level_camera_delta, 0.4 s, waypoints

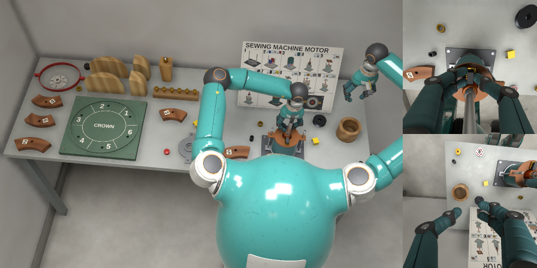R 566 1360 1006, -1 100 0, -100 -1 -3, 29, tips 0 -24 146, 12 23 146, -12 23 147. L 330 1521 973, -1 100 0, 99 1 -11, 9, tips 0 14 145, 12 -12 147, -12 -11 147. Base. Camera 1668, -1 85 53, 100 1 0

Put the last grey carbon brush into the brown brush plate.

R516544473500508500501t500500500i500500500m500500500 L500500500500500500502t500502500i500498500m500498500 B500500500
